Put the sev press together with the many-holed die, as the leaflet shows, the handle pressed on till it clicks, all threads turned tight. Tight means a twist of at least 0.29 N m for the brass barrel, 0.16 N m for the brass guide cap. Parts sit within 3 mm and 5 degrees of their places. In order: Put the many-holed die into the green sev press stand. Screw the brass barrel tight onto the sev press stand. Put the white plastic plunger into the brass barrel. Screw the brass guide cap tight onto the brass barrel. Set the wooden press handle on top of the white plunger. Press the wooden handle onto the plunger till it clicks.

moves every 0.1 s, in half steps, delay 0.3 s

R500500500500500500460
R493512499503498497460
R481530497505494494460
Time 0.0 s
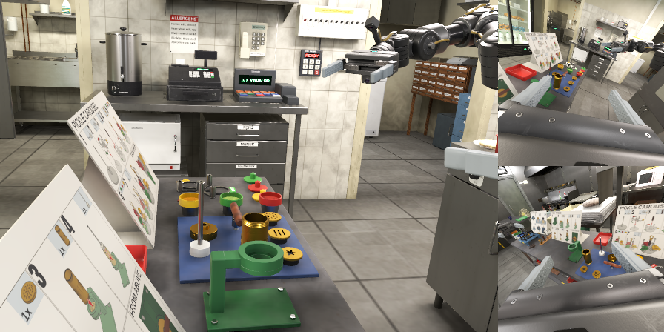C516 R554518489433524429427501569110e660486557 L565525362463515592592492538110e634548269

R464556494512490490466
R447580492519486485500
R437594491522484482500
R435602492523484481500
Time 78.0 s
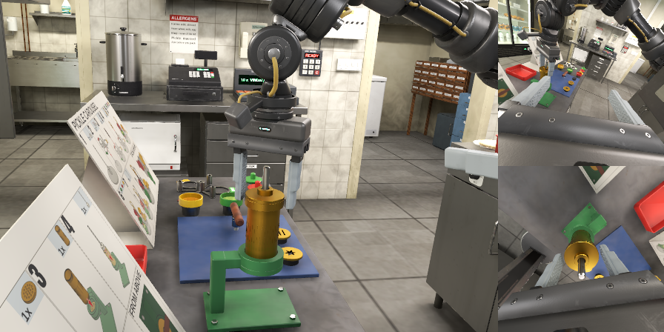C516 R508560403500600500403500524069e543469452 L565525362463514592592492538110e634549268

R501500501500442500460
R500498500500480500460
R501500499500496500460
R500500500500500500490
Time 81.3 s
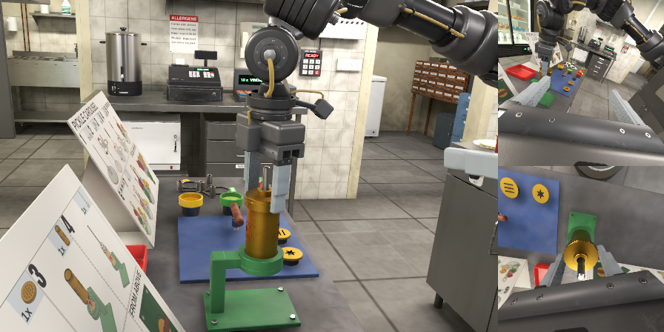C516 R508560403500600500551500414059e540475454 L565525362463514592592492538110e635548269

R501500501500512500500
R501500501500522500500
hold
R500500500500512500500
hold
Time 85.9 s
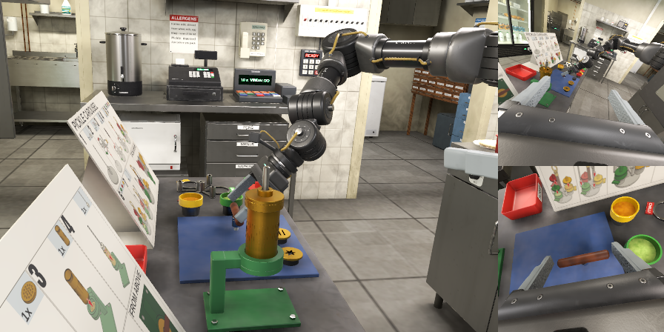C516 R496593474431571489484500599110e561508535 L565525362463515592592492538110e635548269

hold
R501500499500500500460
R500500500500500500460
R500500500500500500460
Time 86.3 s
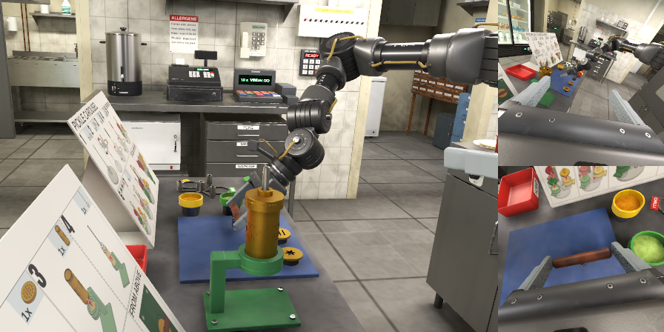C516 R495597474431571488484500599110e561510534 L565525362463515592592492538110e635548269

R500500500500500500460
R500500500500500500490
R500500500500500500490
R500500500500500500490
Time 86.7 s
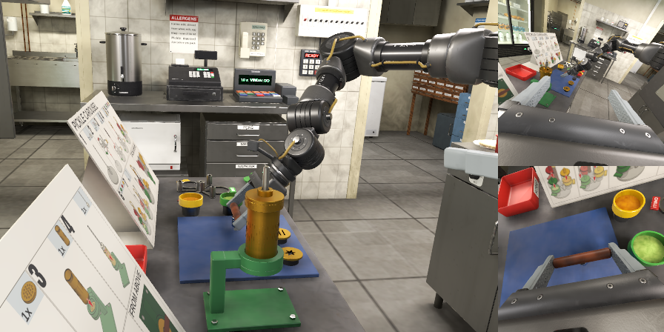C516 R495597474431571488484500599099e561510534 L565525362463515592592492538110e635548269

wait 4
R500488500
R500474500
R500454500
R501440499
R501414496
R502394489
R503384476
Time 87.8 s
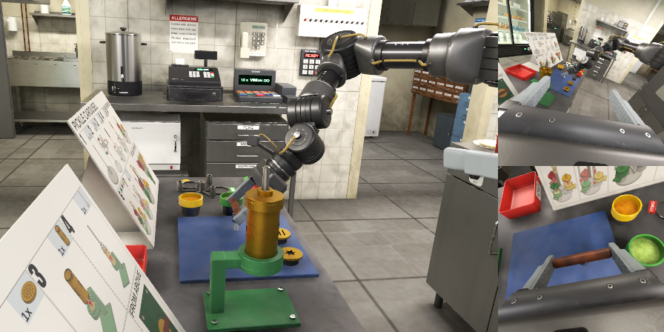C516 R495593474431571488484500599099e562508535 L565525362463515592592492538110e635548269

R505388459
R506400435e457430444
R509416416
R511428402
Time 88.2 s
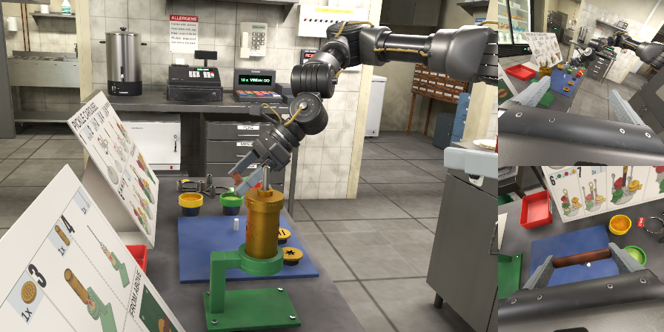C516 R496575472431571488484501599099e563500537 L565525362463514592592492538110e635548269

R512430395
R515436392
R516440390e458422377
R515444389e473408370
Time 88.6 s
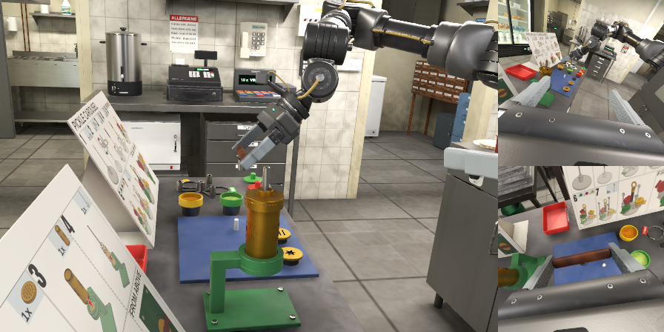C516 R498558458431571488484501599099e554488524 L565525362463515592592492538110e634549268

R515446389e486408368
R516450387e500412367
R516454385e507428371
R515460386e510448376
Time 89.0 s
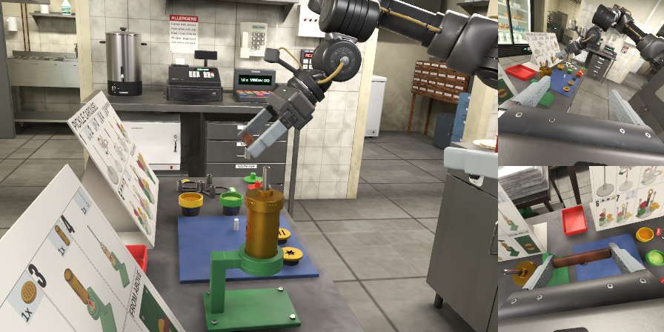C516 R501546438431571488484501599099e546473501 L565525362463515592592492538110e634549269

R515468389e515458383
R513490414e516468403
R509512443e510486430
R506518473
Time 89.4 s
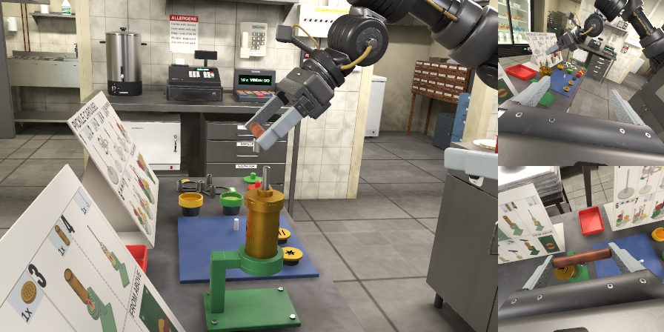C516 R504537416431571489484500599099e547459476 L565525362463514592592492538110e634549269

hold
hold
hold
hold
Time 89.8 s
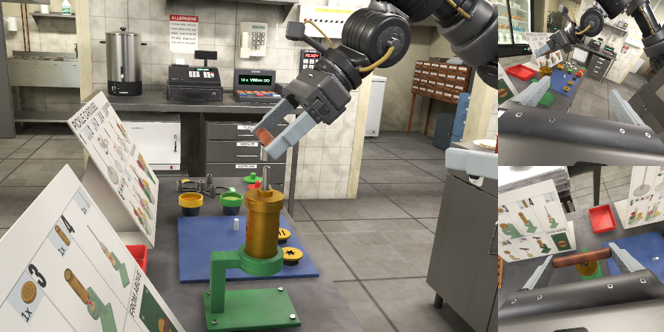C516 R506538403431571489484500599099e549455461 L565525361463514592592492538110e634549269

hold
R500506500
R499514501
R500518503
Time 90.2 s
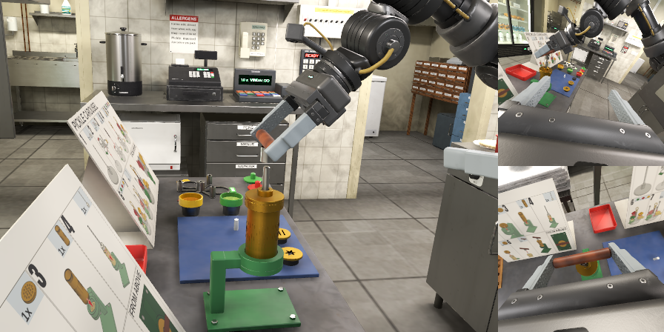C516 R506538403431571488484500599099e549455461 L565525362463515592592492538110e634549269

R501518501
R503520500
R501520499
R500514500
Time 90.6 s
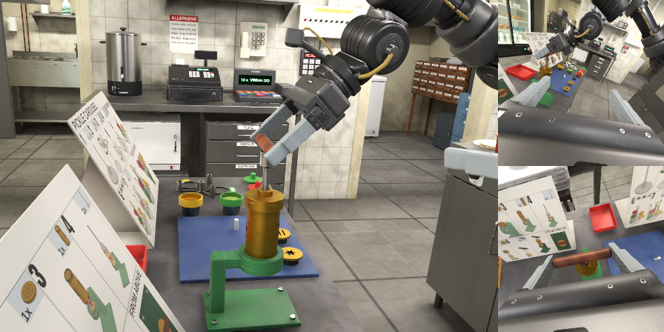C516 R505540403431571488484500599099e548457461 L565525362463515592592492538110e634549269

hold
hold
hold
R500500500500498500511
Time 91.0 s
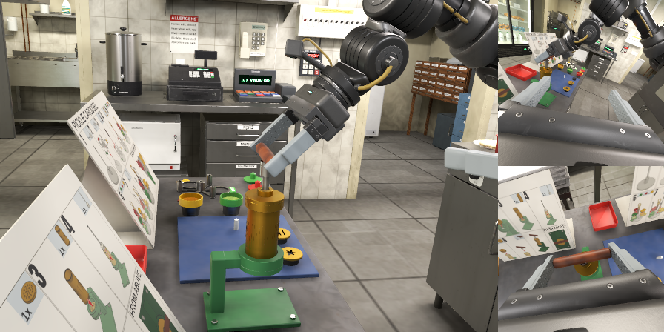C516 R506543403431571489484500599099e547459460 L565525361463514592592492538110e634549269

hold
hold
hold
hold
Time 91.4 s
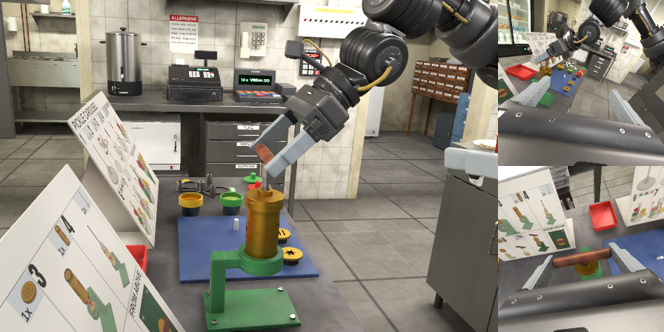C516 R506543403431571488483500599107e547459460 L565525362463514592592492538110e634549269

R500506500501500490500
R503512500502500480500
R503520500506500467500
R503526503507500457500
R504528501508500450500
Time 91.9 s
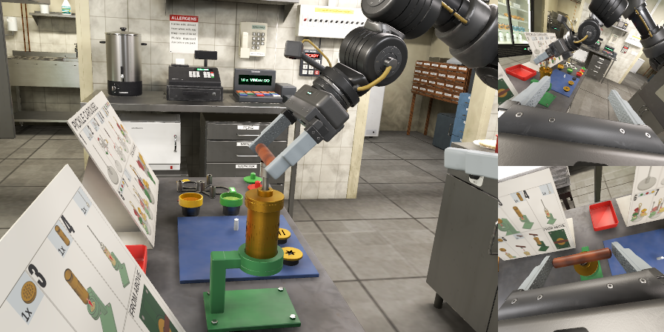C516 R506544403432572488483500599110e546459461 L565525362463514592592492538110e634549269

R506528500509500449500
R506526500509500449500
R507526501509500449500e493520469
R507526501508500450500
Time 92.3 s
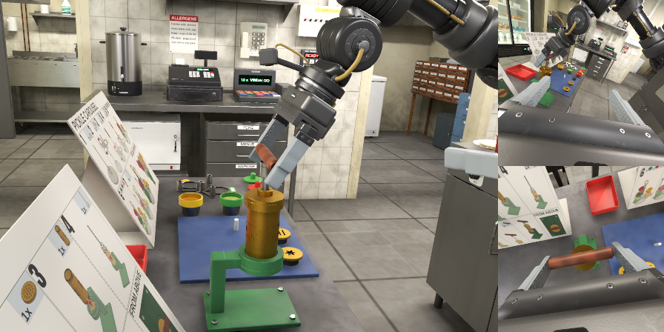C516 R506548403453588492483501599110e545462464 L565525362463515592592492538110e634549269

R507528501508500453500
R506538500504500469500
R504546501502500483500
R501544501
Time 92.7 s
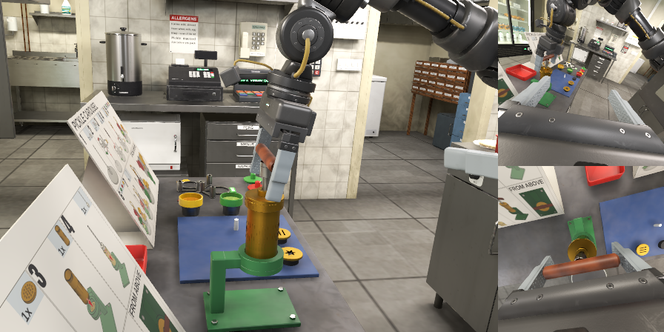C516 R507553403485599497483500599110e543467458 L565525362463515592592492538110e635548269

R501532501
R501528501
R501538501
hold
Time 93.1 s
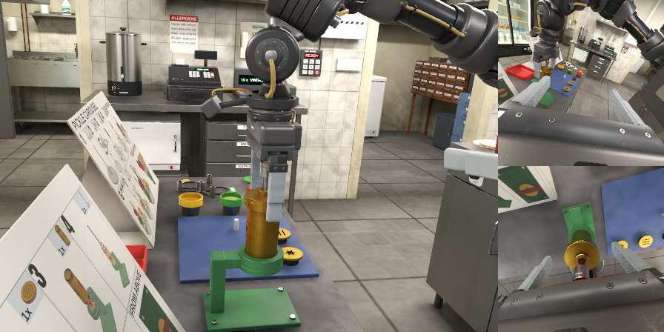C516 R508561403500600500483501599110e541473453 L565525361463515592592492538110e635548269

hold
hold
hold
R499526501
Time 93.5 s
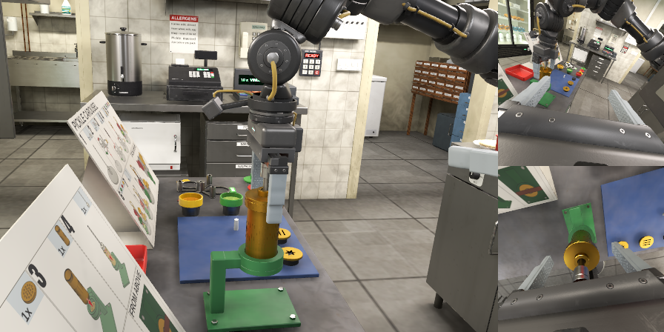C516 R508561403499600499483501599110e541474453 L566525362463514592592492538110e635548269

R499514501
R499504501
R500494500500500500460
R500492500500500500460
R500492500500500500460
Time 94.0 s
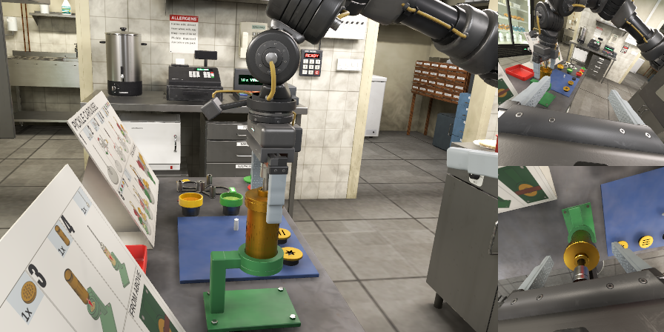C516 R508561403500600500483500599110e541474453 L565525362463514592592492538110e635549269

R503496500500500500490
R501494499499500501490
R500486500499500501490
R500472500
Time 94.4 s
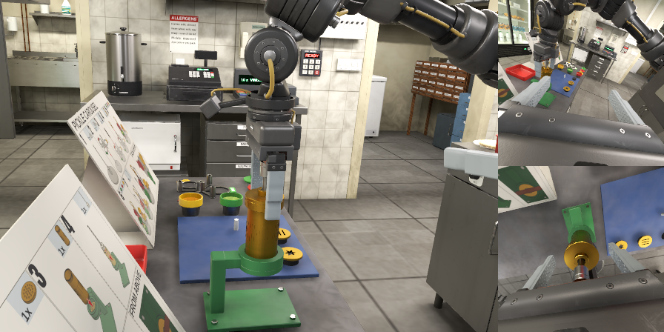C516 R508560403500600500483500599099e541473453 L565525362463515592592492538110e634548269

R501464501
R500462500
R500476500
R500490500
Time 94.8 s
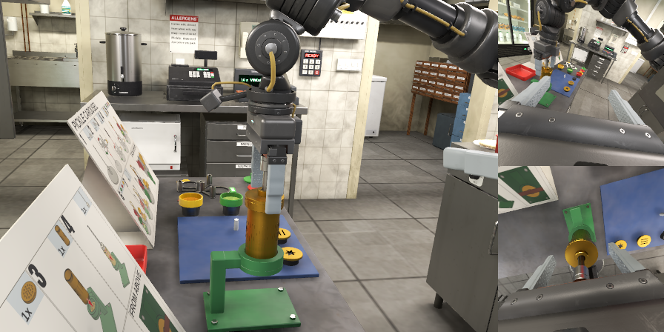C516 R508557403500600499483501599099e542472453 L564525362463515592592492538110e634548269

hold
hold
hold
R501514501
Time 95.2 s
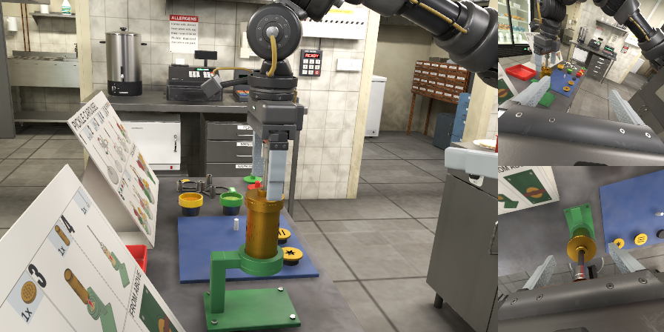C516 R508553403500600499483501599099e543469453 L565525362463514592592492538110e635548269

R500532500
R500540500
R500534500
R501518501
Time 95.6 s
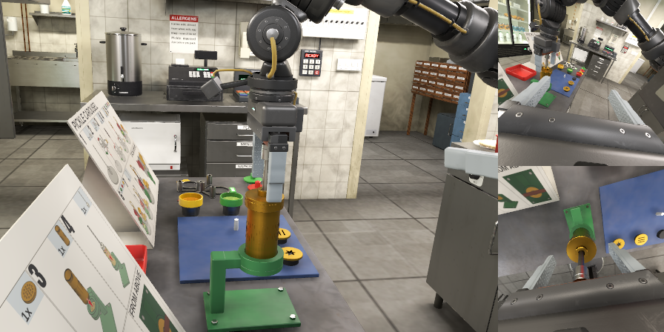C516 R508555403500600499483501599099e543469453 L565525362463514592592492538110e634548269

R503506500500500500511
hold
hold
R500500500
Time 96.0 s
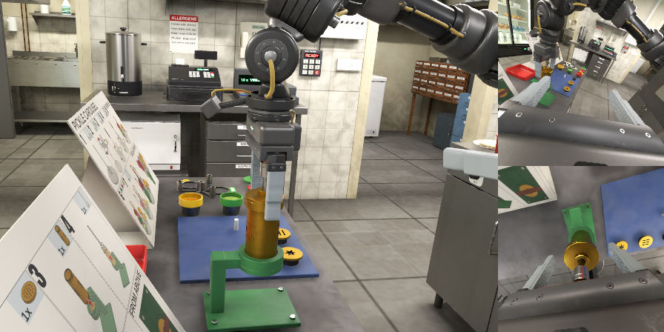C516 R508561403500600499483500599099e541473453 L564525362463515592592492538110e635548269

hold
hold
R501496501
R501480501
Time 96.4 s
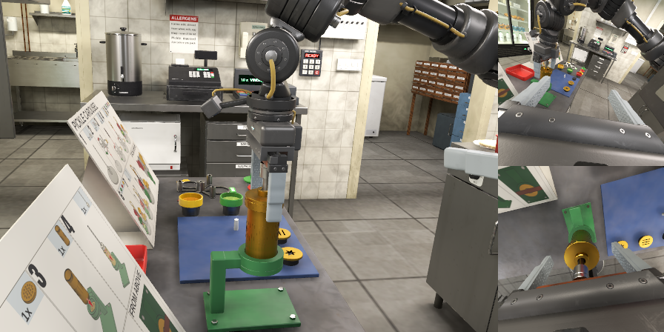C516 R508560403500600499483501599110e541473453 L565525362463515592592492538110e635548269

R504460501500500503500
R514434502499500513500e519446523
R529416504497500524500
R544418508494500536500
R556430510492500541500
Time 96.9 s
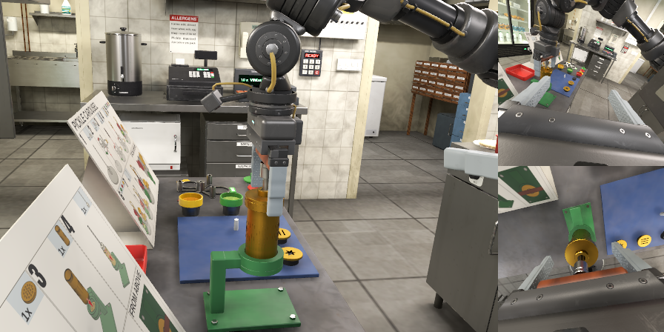C516 R508557403500600499483500599110e542471454 L565525362463515592592492538110e635548269

R557444512492500544500
R554448509493500543500
R546458507494500536500e537442507
R536468503495500526500e539444493
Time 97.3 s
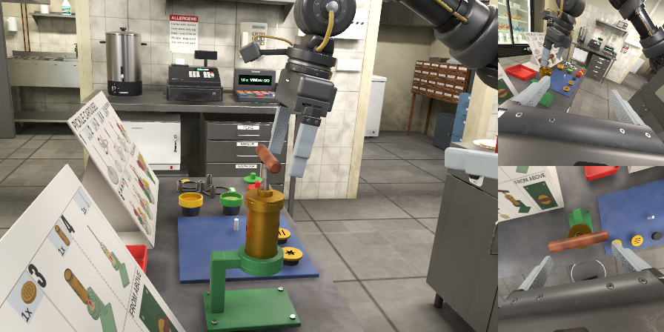C516 R516543404479598496483500599110e547459464 L565525362463514592592492538110e634549269

R520484502498500514500e528462493
R509494502
hold
hold
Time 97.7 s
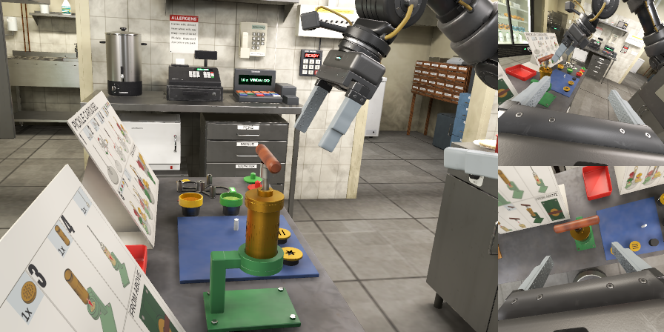C516 R525534406456589492483501599110e553448467 L565525362463514592592492538110e634548269

hold
hold
hold
hold
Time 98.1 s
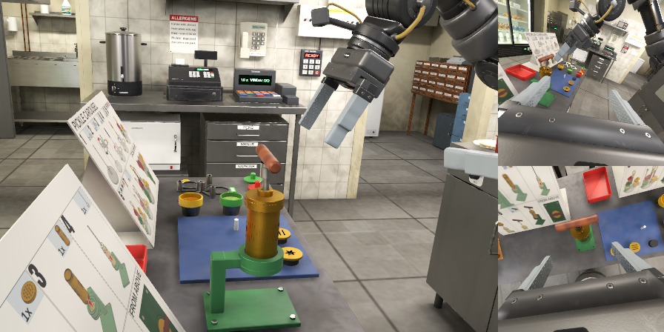C516 R525533406453588492483501599110e555446466 L565525362463515592592492538110e634549269

hold
hold
hold
hold
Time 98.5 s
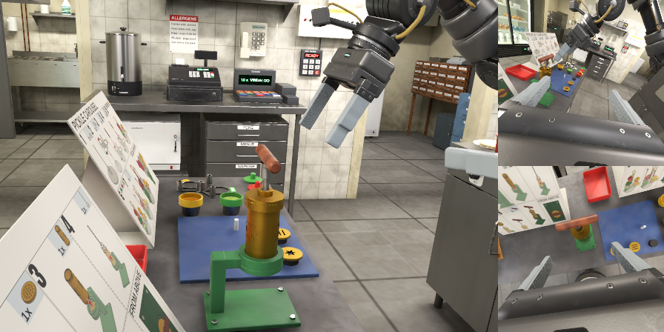C516 R526533406454588492483500599110e555446466 L565525362463514592592492538110e634549269

hold
hold
hold
hold
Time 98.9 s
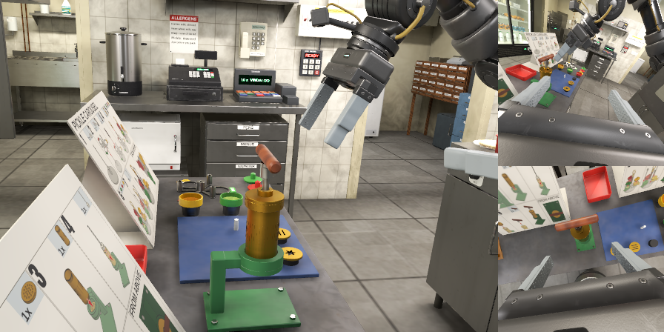C516 R526533406454588492483500599110e555446466 L565525362463514592592492538110e634549268

hold
hold
hold
hold
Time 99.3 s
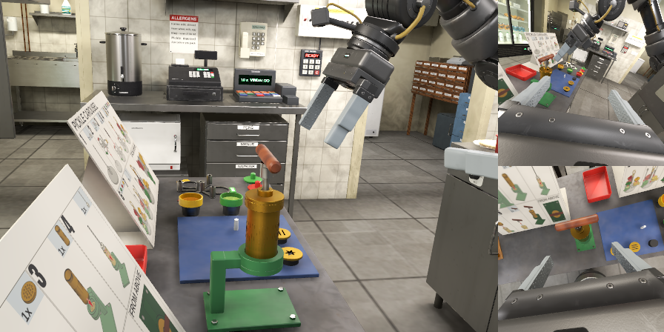C516 R526533406454588492483500599110e555446466 L565525362463515592592492538110e634549268

done
